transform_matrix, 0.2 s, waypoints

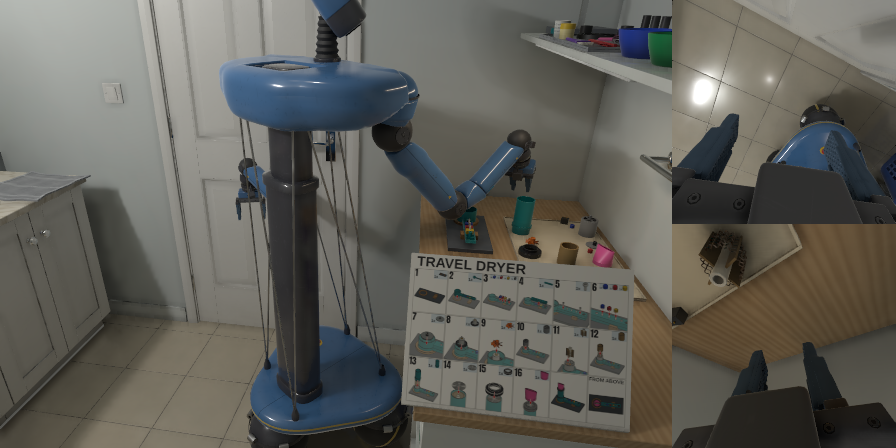R 683 -324 937, 49 9 -87, -28 96 -6, 40. L 80 564 710, 0 0 -100, 80 -60 0, 94. Base. Camera -923 -1092 1547, 61 67 -42, 74 -67 0
right matrix: -0.829 -0.275 0.487 0.683 -0.266 0.960 0.089 -0.324 -0.492 -0.056 -0.869 0.937; gripper: 0.040
left matrix: 0.605 0.797 0.000 0.080 0.797 -0.605 0.000 0.564 0.000 0.000 -1.000 0.710; gripper: 0.094
base: 0.000 0.000 0.000

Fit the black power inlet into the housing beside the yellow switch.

right matrix: -0.842 -0.268 0.469 0.703 -0.252 0.963 0.097 -0.382 -0.477 -0.036 -0.878 0.920
left matrix: 0.605 0.797 0.000 0.080 0.797 -0.605 0.000 0.563 0.000 0.000 -1.000 0.710
